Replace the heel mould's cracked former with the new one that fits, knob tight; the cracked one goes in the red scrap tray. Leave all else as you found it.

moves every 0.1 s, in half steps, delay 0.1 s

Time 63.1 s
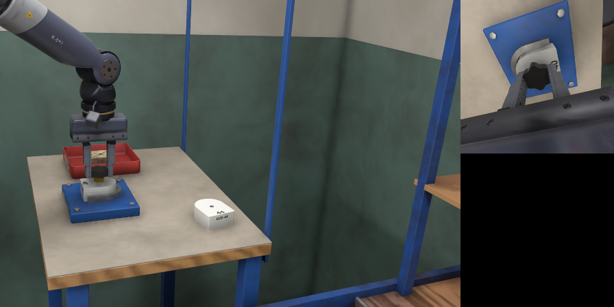C519 R437609513500600500405500469034e393498465

R500498500501614497500
R500498500501614497500
R500498500499616498500
R500498500499616498500
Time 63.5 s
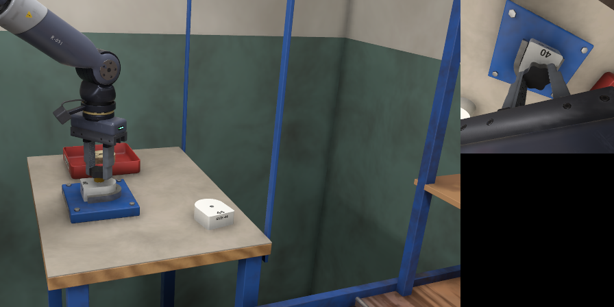C519 R437609513500600501415499552034e393498465

R500498500499614498500
R500498500499614498500
R500498500499614498500
R500498500499614498500
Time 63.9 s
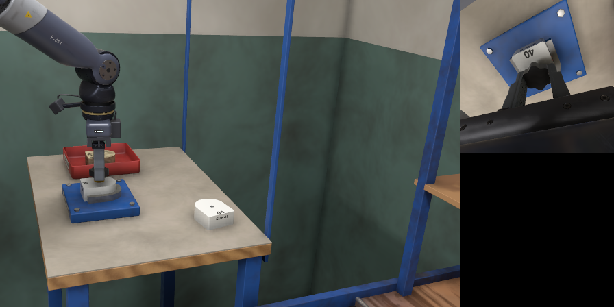C519 R437609513500600501485499599034e392497464

R500498500500616500500
R500498500500614500500
R500498500500616500500
R500498500500614500500
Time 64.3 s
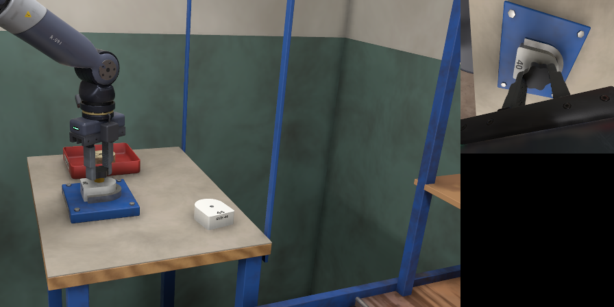C519 R437609513501600501566499575034e392498465

R500498500500616500500
R500498500500614500500
R500498500500614500500
R500498500500608500500
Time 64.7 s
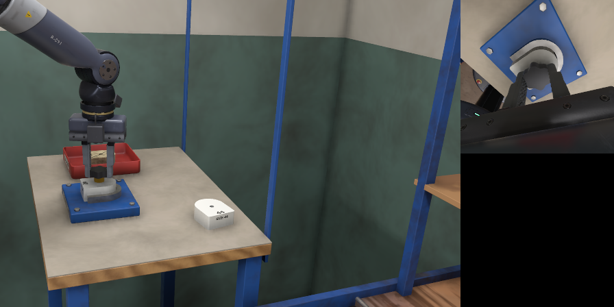C519 R437609513500600500600500499034e393498465

R500498500500568500500
hold
hold
hold
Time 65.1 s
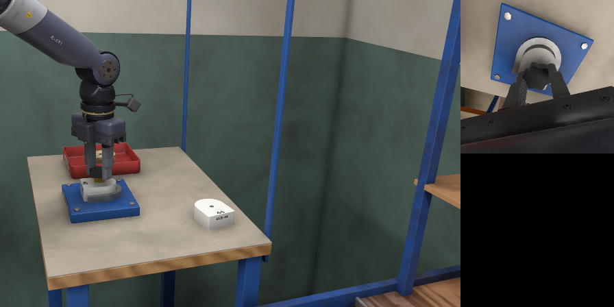C519 R437609513500600500586500449034e393498465

R500498500500482500515
R500498500500460500500
R499498498500430500500
R499500498500404500500
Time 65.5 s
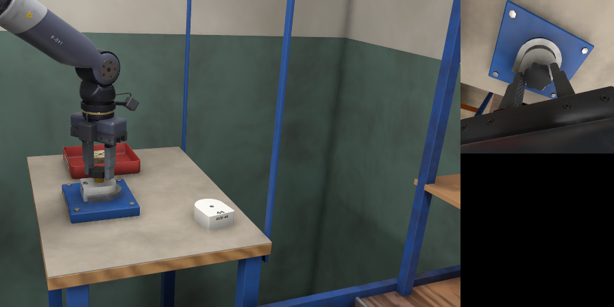C519 R437609514500600500592500462047e393498465

R499500498500392500500
R499500498500390500500
R501498497500390500500
R501498497500390500500
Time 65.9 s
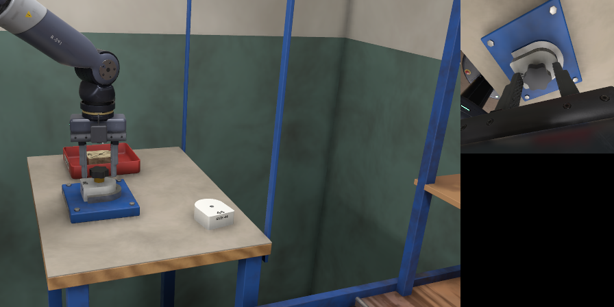C519 R437609514501600500593499537049e392498465

R499498498498390501500
R499500498498390501500
R499500498500390500500
R501500497501390502500
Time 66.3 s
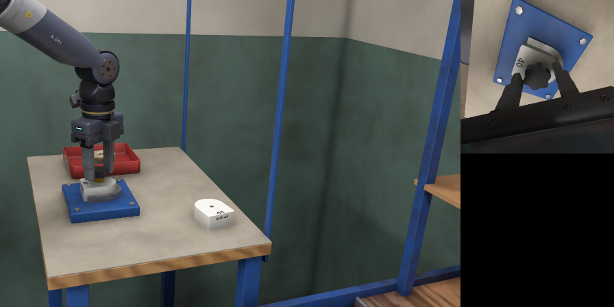C519 R437609514501600500536500593049e392498465

R499498498500388500500
R500498500500390500500
R499498498498392501500
R501500497498392501500
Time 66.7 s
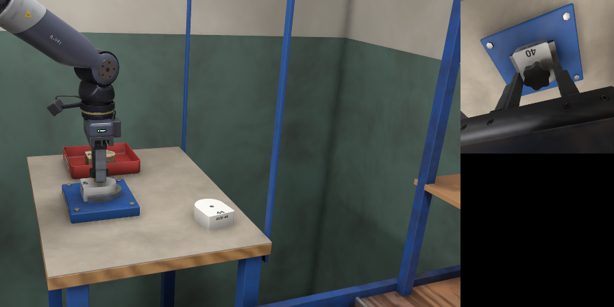C519 R437609514501600501455500589049e392497465

R499500498500390500500
R499498498500390500500
R499498498500388500500
R500500500500390500500
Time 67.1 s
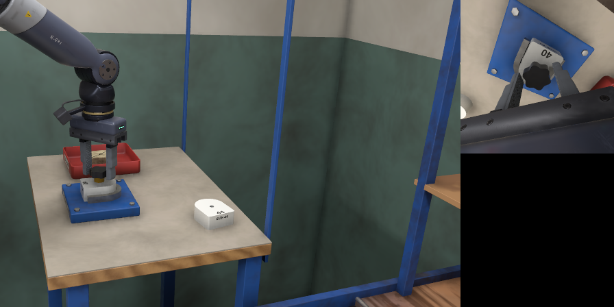C519 R437609513501600500404501528049e392498465

R502500499500390500500
R501498497498388501500
R499498498498390501500
R499500498500390500500
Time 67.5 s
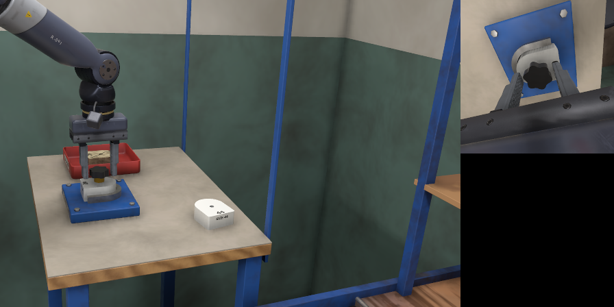C519 R437609513501600500415501447049e393498465

R499500498500392500500
R499498498500396500500
R500498500500422500500
R501498497500454500460
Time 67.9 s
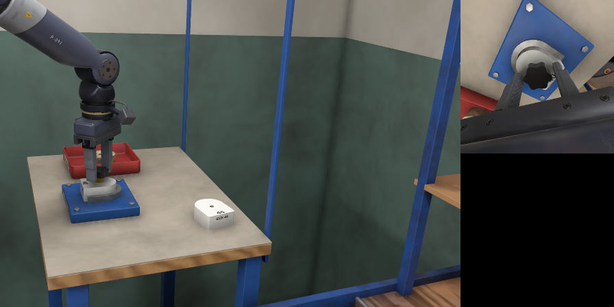C519 R437609514501600500480500402049e392498465

R501500497500480500460
R499500498500506500460
R500500500500552500464
R500500500500594500500
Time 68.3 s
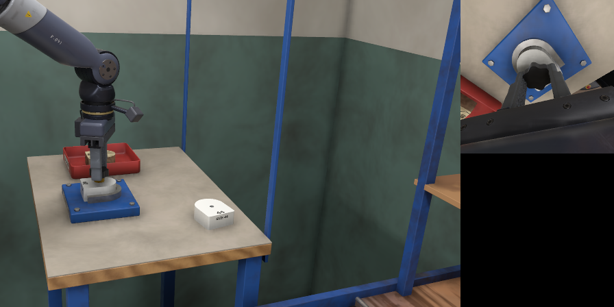C519 R437609513501600500498500400035e392498465

R500500500502612499500
R500500500502618499500
R500500500502620499500
R500500500502618499500
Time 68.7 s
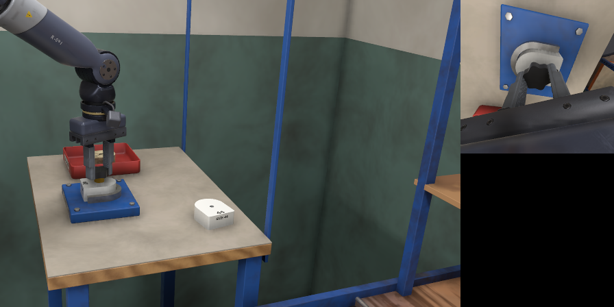C519 R437609513500600500429500430034e393498465

R500500500502614499500
R500500500501614497500
R500500500501618497500
R500500500501616497500
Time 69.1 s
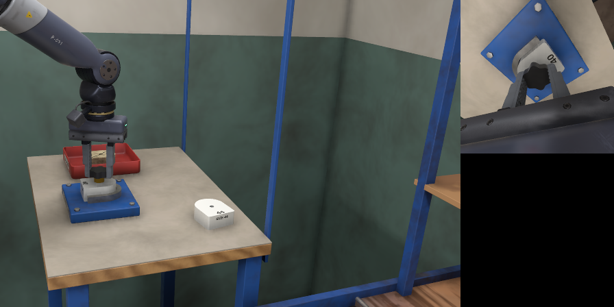C519 R437609513500600500400500510034e393498465

R500500500501616497500
R500500500499614498500
R500500500499616498500
R500500500499618498500
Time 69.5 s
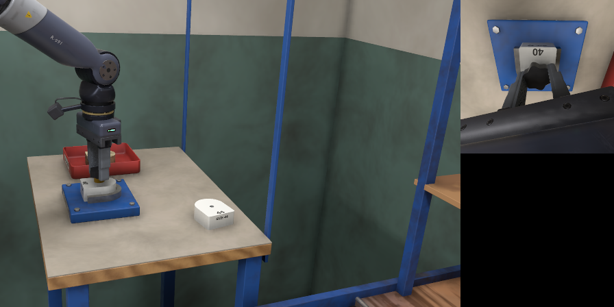C519 R437609513500600500443500582034e393498465

R500500500499616498500
R500500500499616498500
R500500500500614500500
R500500500500618500500
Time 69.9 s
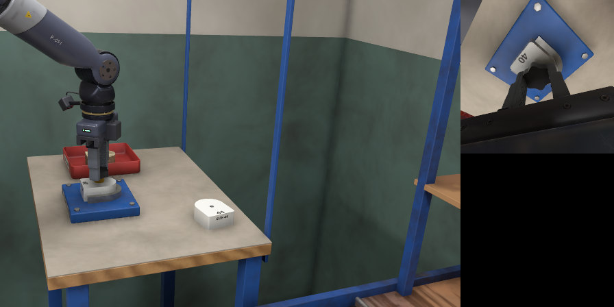C519 R437609513500600500526500596034e393498465

R500500500500616500500
R500500500500614500500
R500500500500614500500
R500500500499616498500
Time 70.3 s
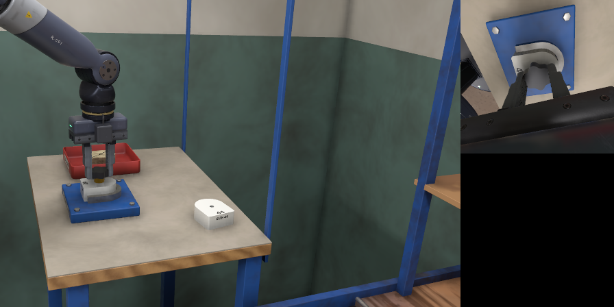C519 R437609513500600500591500541034e393498465

R500500500499616498500
R500500500499608498500
R500500500499568498500
hold
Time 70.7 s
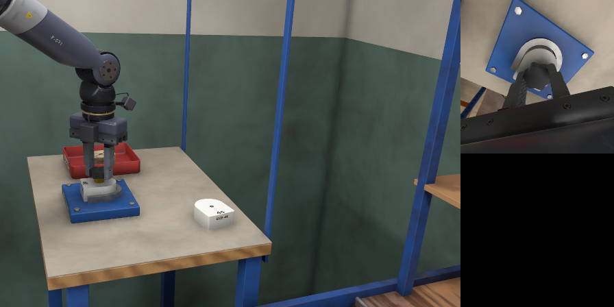C519 R437609513500600500591500459034e393498465

R500500500499504498500
hold
hold
R499500498500500500500
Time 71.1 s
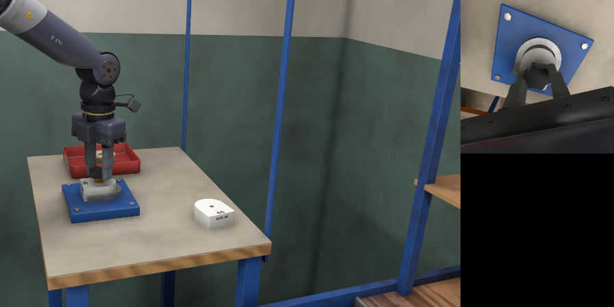C519 R437609513500600500586500449034e393498465

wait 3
R500500500499480498515
R500500500499458498500
R499498498500430500500
R501498497500404500500
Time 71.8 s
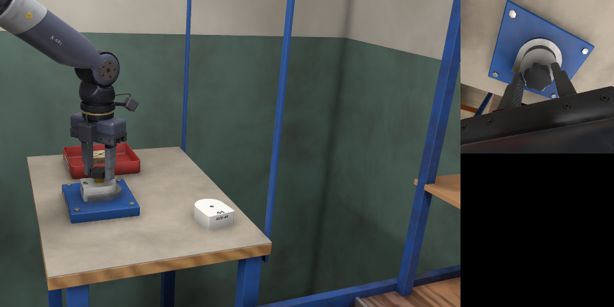C519 R437609514501600500593499462049e393498465

R501498497500392500500
R499500498500390500500
R499500498498390501500
R499498498498388501500
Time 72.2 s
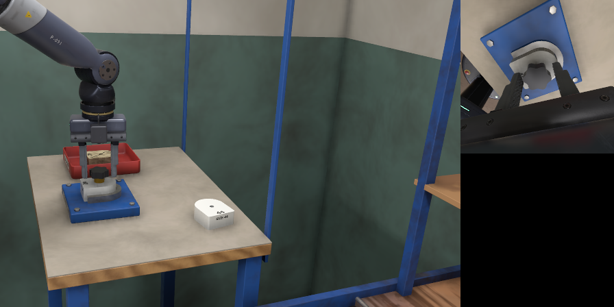C519 R437609514501600500593499536049e392498465

R499498498501390502500
R499498498501392502500
R502500499500392500500
R500500500500390500500
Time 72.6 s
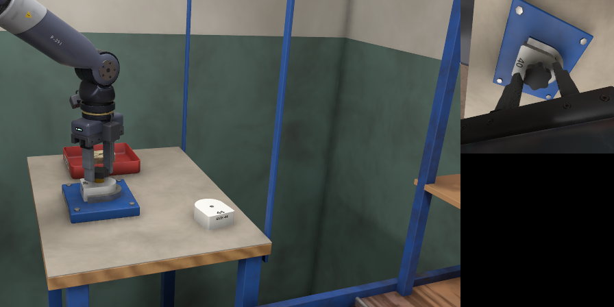C519 R437609513500600500536499593049e393498465

R499500498500390500500
R499498498500390500500
R501498497500390500500
R501498497500390500500
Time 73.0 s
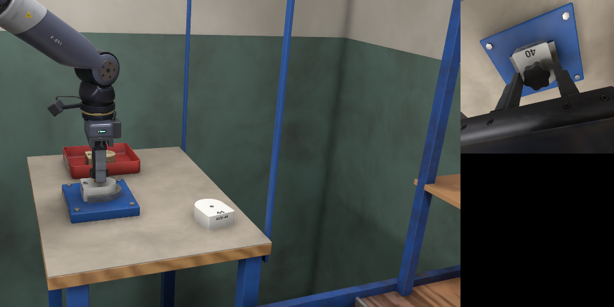C519 R437609514501600501455500590049e393498465

R499500498498392501500
R499500498498390501500
R500500500500390500500
R500498500500390500500
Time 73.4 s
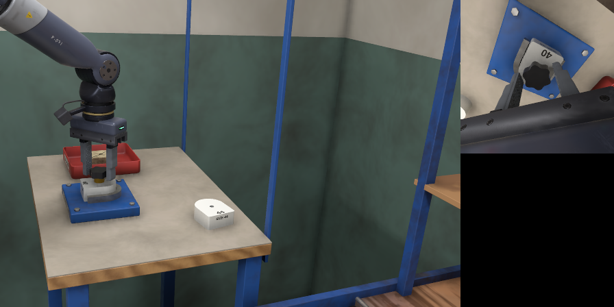C519 R437609514500600500404500528049e393498465

R499498498500390500500
R499498498500390500500
R501500497500390500500
R501500497500390500500
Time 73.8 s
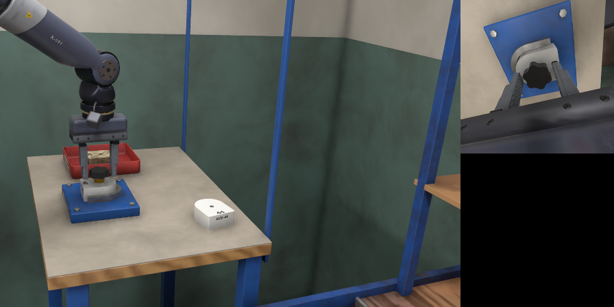C519 R437609514501600500415501448049e393498465

R499500498500392500500
R499498498500396500500
R499498498500422500500
R499498498500454500460
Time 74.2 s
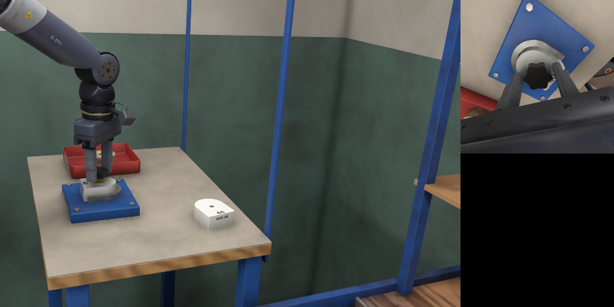C519 R437609514501600500479500402049e393498465

R499500498500482500460
R502500499500506500460
R502500499500552500464
R502500499500594500500
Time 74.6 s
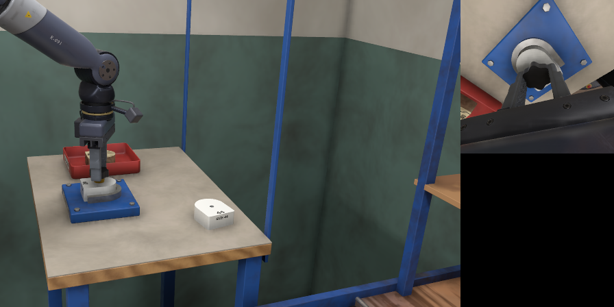C519 R437609513501600500497500400034e393498465

R500500500502612499500
R502500499502618499500
R502500499500618500500
R502500499502616499500
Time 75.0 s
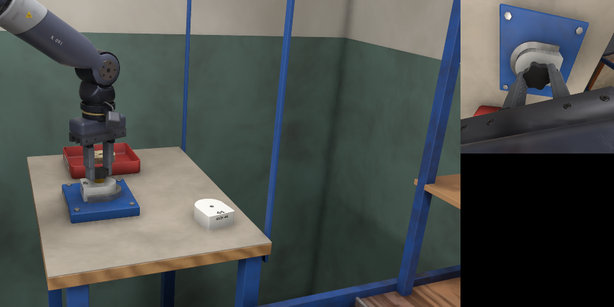C519 R437609513500600500428500430034e393498465

R500500500501614497500
R500500500501616497500
R500500500501616497500
R499500498501616497500
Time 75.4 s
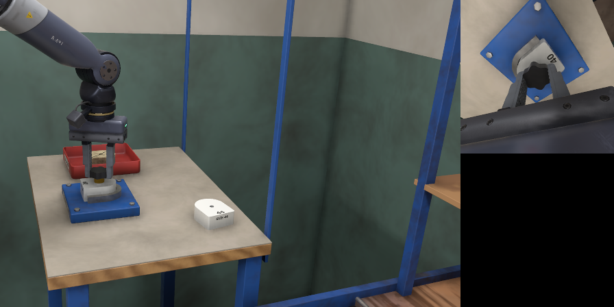C519 R437609514500600500401500510034e393498465

R499500498499614498500
R499500498499614498500
R499500498499616498500
R499500498499616498500
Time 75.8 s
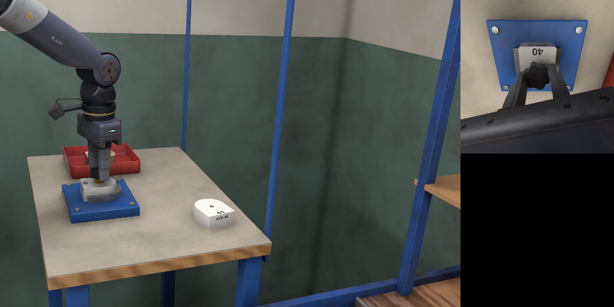C519 R437609513500600501444499583034e393498465

R500500500499616498500
R500500500499614498500
R500500500499614498500
R500500500499616498500
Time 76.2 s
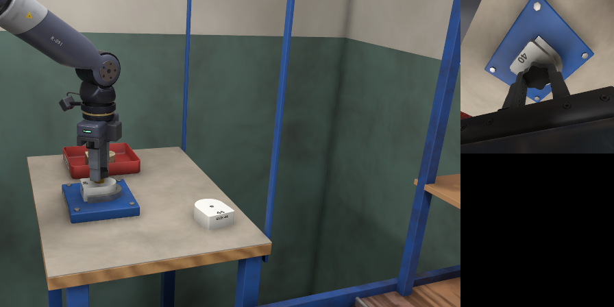C519 R437609513500600501527499596034e393498465

R500500500499616498500
R500500500499618498500
R500500500499616498500
R500500500499614498500
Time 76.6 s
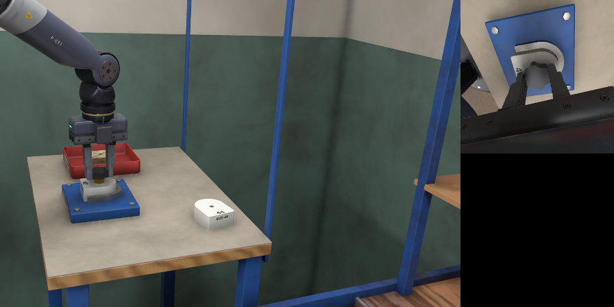C519 R437610513500600501591499541034e393498465

R500500500500616500500
R500500500500606500500
R500498500500568500500
R500498500500524500500
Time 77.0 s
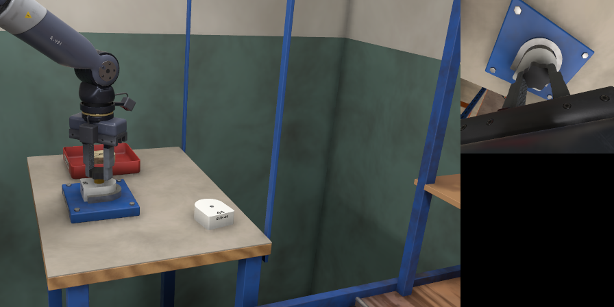C519 R437610513501600501591500459034e393498465

hold
hold
R500498500500482500515
R500498500500460500500
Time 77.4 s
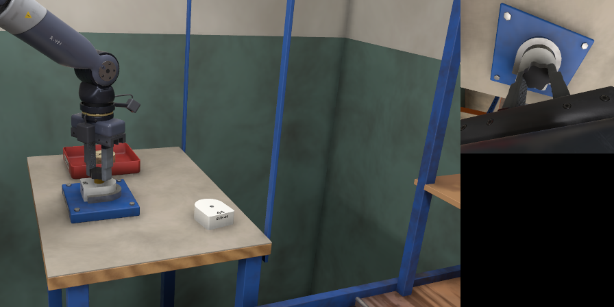C519 R437610513501600501586500449034e393498465

R500498500498426501500
R500500500498398501500
R499500498500386500500
R499500498500386500500
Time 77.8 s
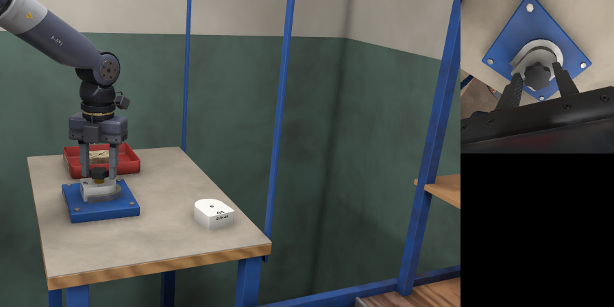C519 R437610514500600500600500499049e393498465

R499498498500386500500
R501498497500384500500
R501498497500384500500
R499500498500386500500
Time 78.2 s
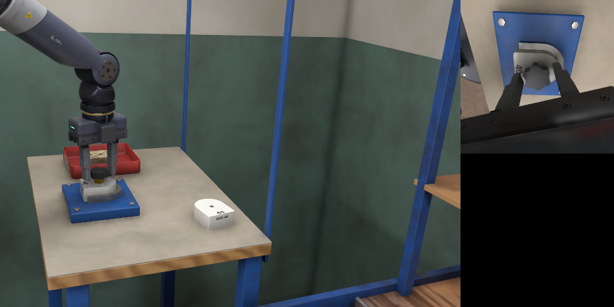C519 R437609514501600500566499575049e393498465

R499500498498384501500
R499500498498384501500
R500498500500384500500
R499498498500384500500
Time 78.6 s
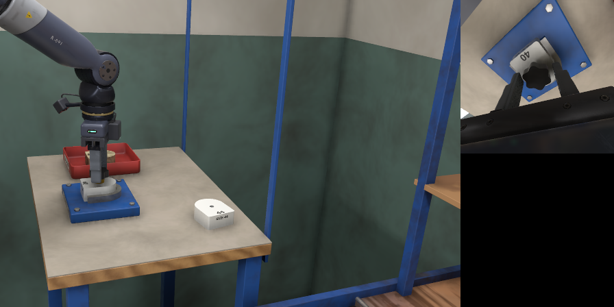C519 R437610514501600500486500599049e393498465

R501498497498386501500
R501500497498384501500
R500500500501384502500
R499500498501384502500
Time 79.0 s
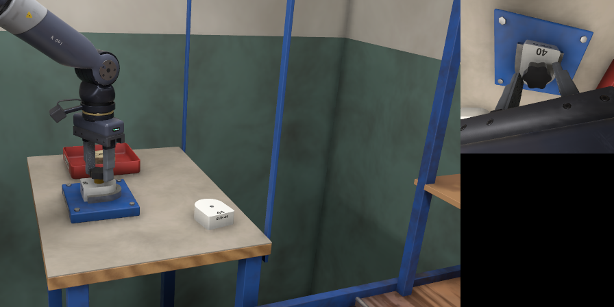C519 R437609514501600500415501553049e393498465

R499498498500386500500
R499498498500392500500
R499498498500420500500
R501500497500454500460
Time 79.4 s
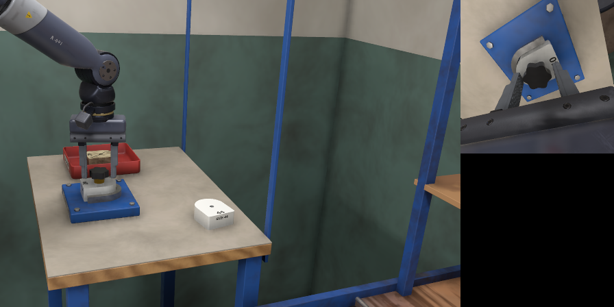C519 R437609514500600500405500470049e393498465

R500500500500482500460
R500500500500506500460
R499498498500550500463
R501498497502590499500
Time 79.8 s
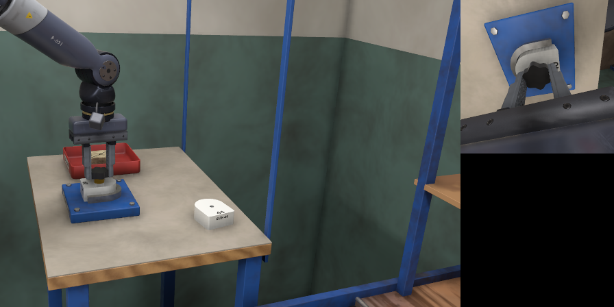C519 R437610514500600500412500453035e393498465

R501498497501610497500
R501498497499612498500
R499498498500612500500
R499498498500610500500
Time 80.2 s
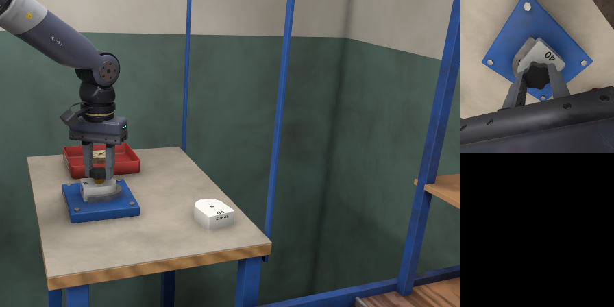C519 R437610514500600501403500526034e393498465

R499498498500612500500
R499498498500610500500
R499498498500610500500
R499498498500610500500
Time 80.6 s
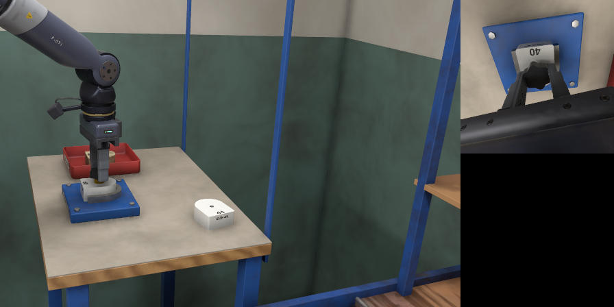C519 R437610514500600501455500589034e393498465

R499498498500612500500
R497498499500612500500
R498498501500612500500
R498498501500612500500
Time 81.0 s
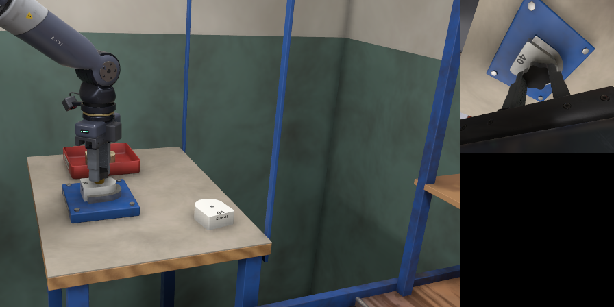C519 R437610513500600500535499594034e393498465

R498498501500610500500
R498498501500606500500
R498498501500580500500
R498498501500550500500
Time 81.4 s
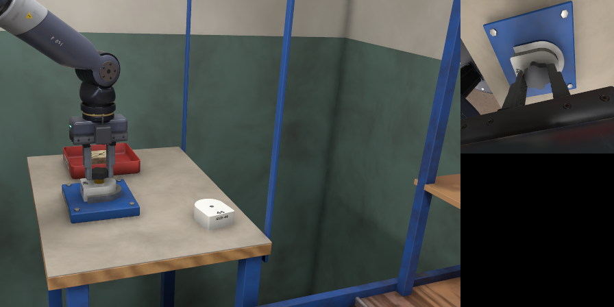C519 R437610513500600500593500537034e393498465

R501498502500538500500
R501498502499534498500
R501498502499534498500
R501498502501534497500
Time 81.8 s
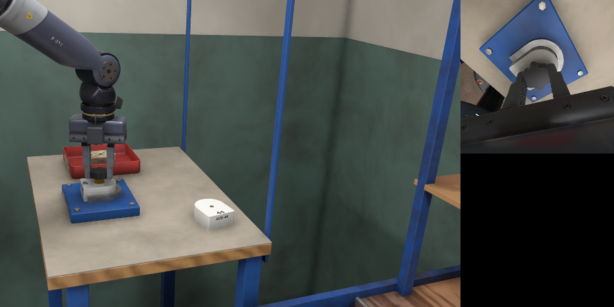C519 R437610513500600500600500505034e393498465

R501498502501536497500
R501498502501534497500
R501498502501524497500
hold
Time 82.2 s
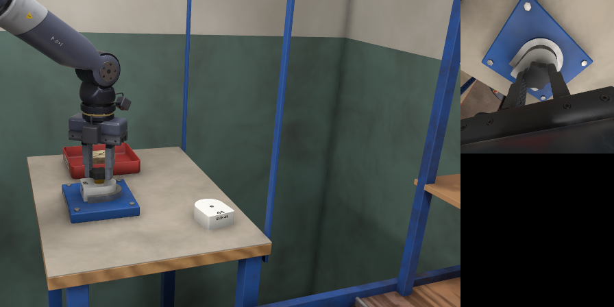C519 R437610513500600500598500482034e393498465

hold
R501498502499504498518
hold
hold
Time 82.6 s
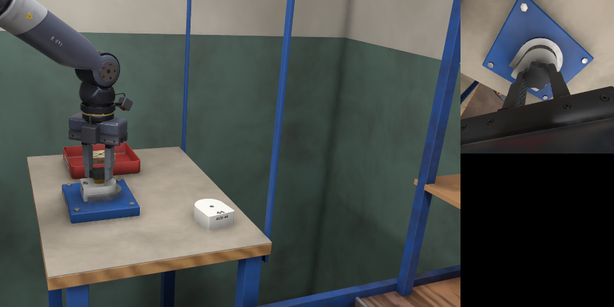C519 R437610513500600500598500479034e393498465

hold
R499496498502502499538
R499484498
R499466498500500500500
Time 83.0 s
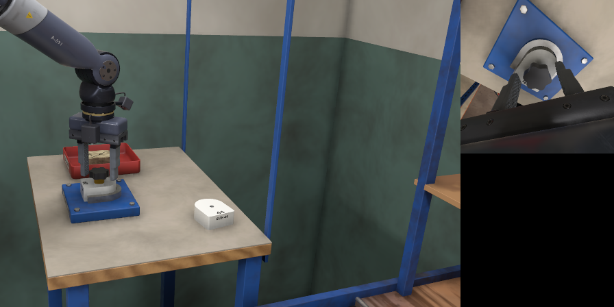C519 R437609514501600500597499477061e393498465

R498446496
R497430495
R492424489
R483424482
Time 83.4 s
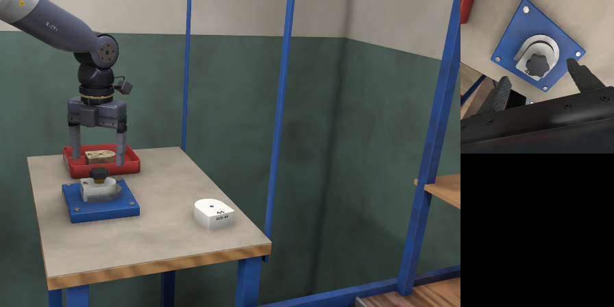C519 R436599513501600500597499477090e388495460

R475426470
R470434466
R475450470
R482468480
